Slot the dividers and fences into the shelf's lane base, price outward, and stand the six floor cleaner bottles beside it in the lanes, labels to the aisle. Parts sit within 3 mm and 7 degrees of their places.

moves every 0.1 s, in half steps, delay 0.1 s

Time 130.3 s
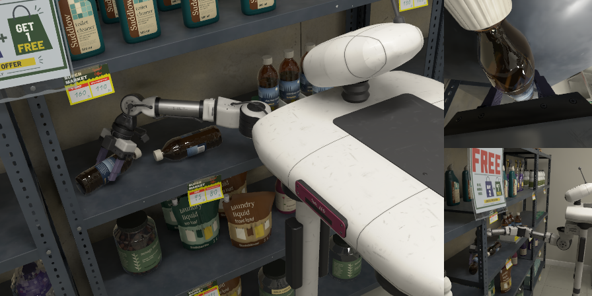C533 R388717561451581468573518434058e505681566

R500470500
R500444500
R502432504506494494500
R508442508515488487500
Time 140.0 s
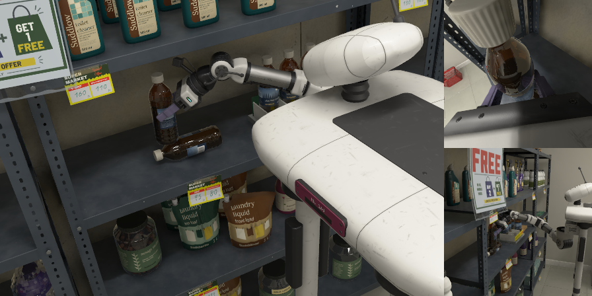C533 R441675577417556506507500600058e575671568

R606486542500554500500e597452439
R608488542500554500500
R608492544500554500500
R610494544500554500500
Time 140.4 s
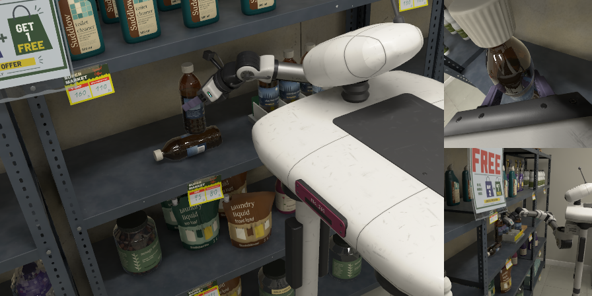C533 R462673586425556536544500590058e594661555

R610496542498554500500e559494451
R612496542498554500500e550504459
R612496544500554500500
R614496544500554498500e538496460
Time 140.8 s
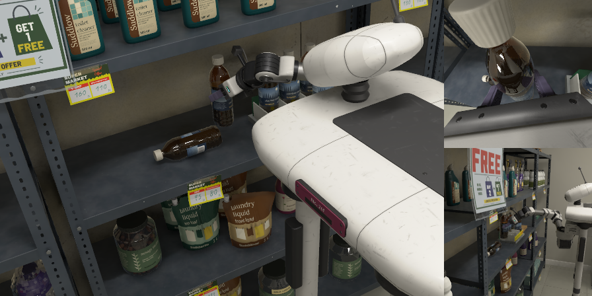C533 R485673595444556561574500568058e605659544

R616496540500554500500e532510470
R616498542498554500500e528504469
R616498542500554500500
R614496542500554500500e517496475
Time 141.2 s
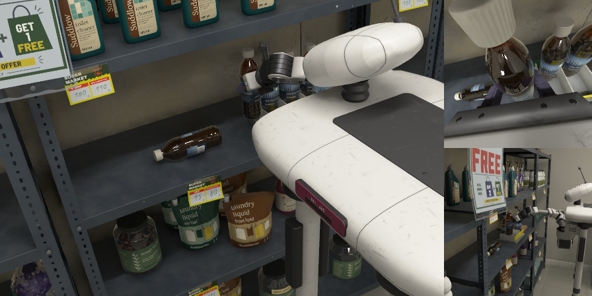C533 R508673604470557577593500536058e611659537

R614496540500554500500e513508489
R614500542498554500500e509502490
R612502542500554500500
R604500538500550500500e502498496
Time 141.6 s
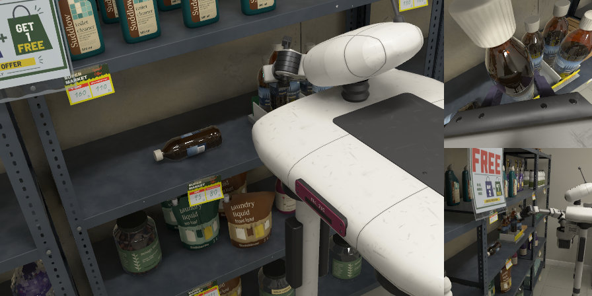C533 R531673612501557582600500499058e614658534

R582500531500540500500e499518512
R559502523500530500500e497516514
R531502514500516500500e496506508
hold
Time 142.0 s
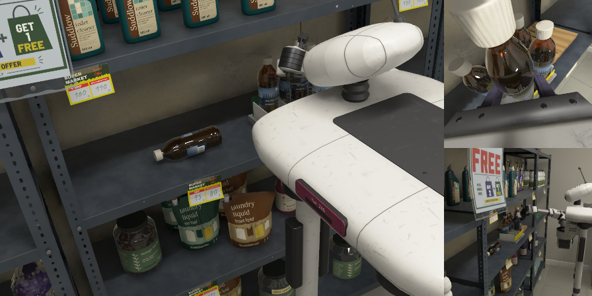C533 R544673617518557580597501477058e614661535

hold
hold
R500498500
hold
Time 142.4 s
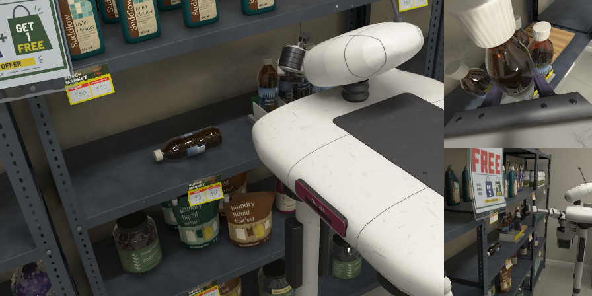C533 R544674618519557580597501477058e614661535

hold
R507500522500502498500
R512506545
R510524541
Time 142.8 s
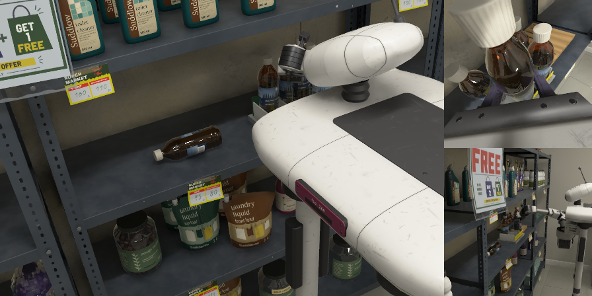C533 R545674622520557580597500476058e613661536

R505546518502500500500
R500568502
R500578498
R500568498
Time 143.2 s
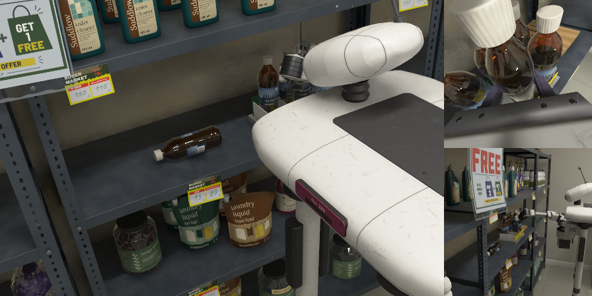C533 R546687624520556580597500476058e614667538

R500546498
R500520498
hold
hold
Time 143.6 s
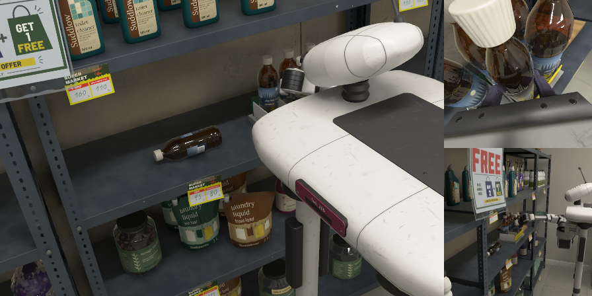C533 R546693624520556580597500476058e615670538

R500502500498500500522
hold
R500502498500500500500
hold
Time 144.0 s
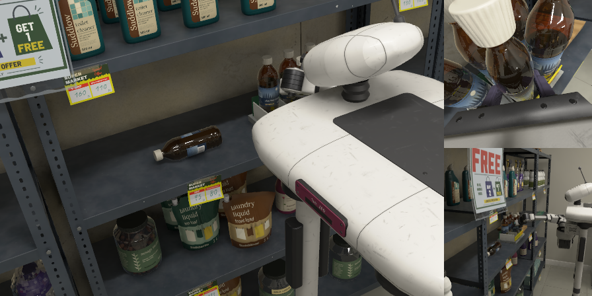C533 R546693624520557580597500476058e615670538

hold
hold
hold
hold
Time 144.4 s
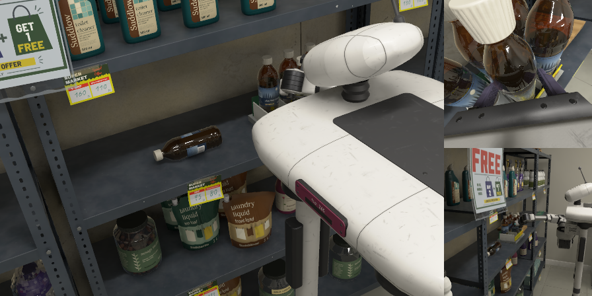C533 R546693624519557580597500476080e615670538

hold
hold
R493480474
R485462447
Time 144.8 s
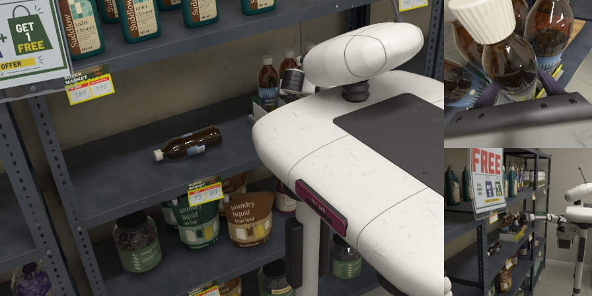C533 R545692623519557580597500476080e615670538

R480452435500498498500
R477454443500496494500
R468456458501486484500
R455454472501476474500
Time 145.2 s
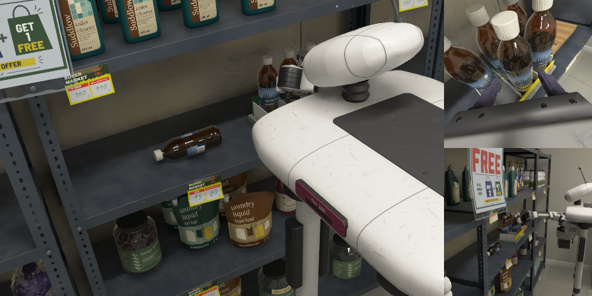C533 R541683611519555581598495481080e614663535

R443452483504466466500
R434452492506458462500e477476515
R428452502508454460500e479496527
R425454510510452462500e476502529
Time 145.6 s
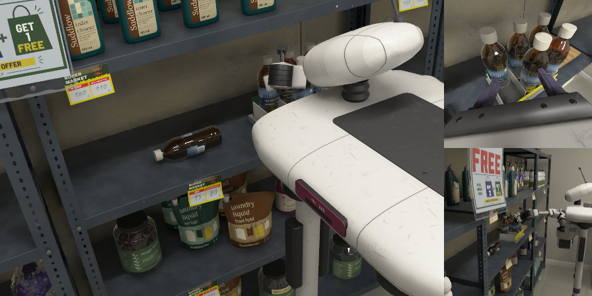C533 R528673609509548587595470506080e610658538

R421456518510452464500e476516537
R419462524510450466500e474518537
R414474531508450470500
R414486535504450472500
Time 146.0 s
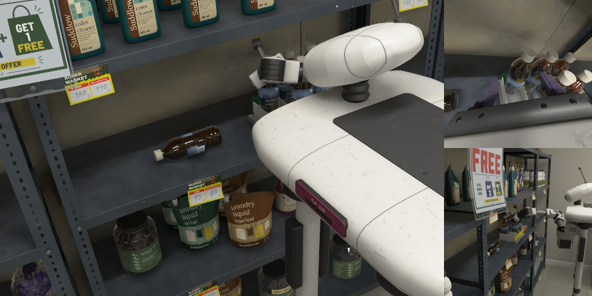C533 R511666614489542590578448534080e605660545

R416506537497452474500
R420526542491456473500
R427548544481460473500
R435566545472464470500
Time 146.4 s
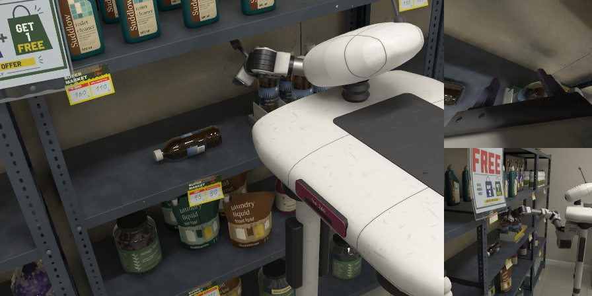C533 R495670622471551581553438558080e597660552

R450576541466470466500
R462580538462476462500
R478574535460480458500
R488564529460482456500
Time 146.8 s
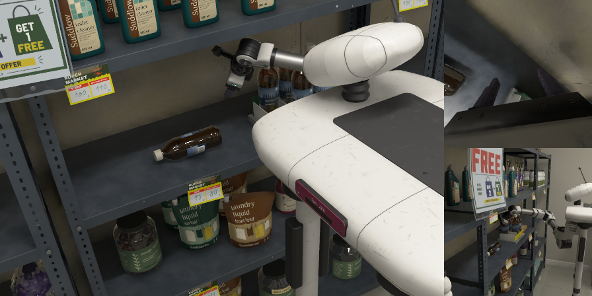C533 R487685630476577559524446580080e582660561

R497554526465482452500
R501544524469482450500
R505534524473482446500
R507526522477480445500
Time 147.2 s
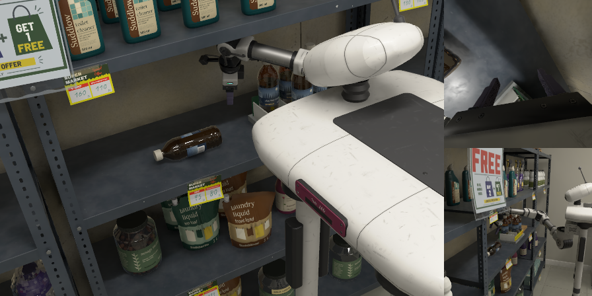C533 R487695635500593538497462593080e563658567

R509518523481480443500
R511510525483478443500
R513504525489478445500
R513502523493478448500
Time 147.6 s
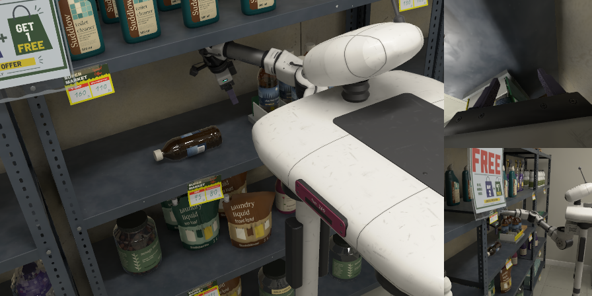C533 R489698640531590529471480594080e541657569

R509498519496480456500
R505496514498486468500
R504498508501492482500
hold
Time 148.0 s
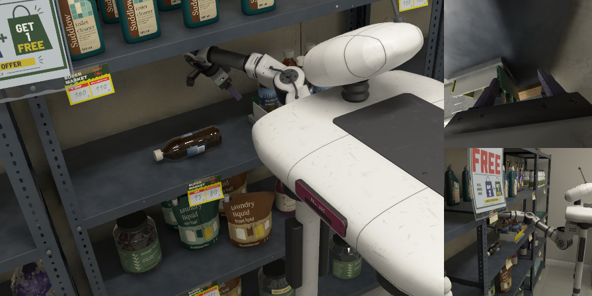C533 R490697643549581531458491590080e531658568

hold
hold
hold
B499503500
B496507500
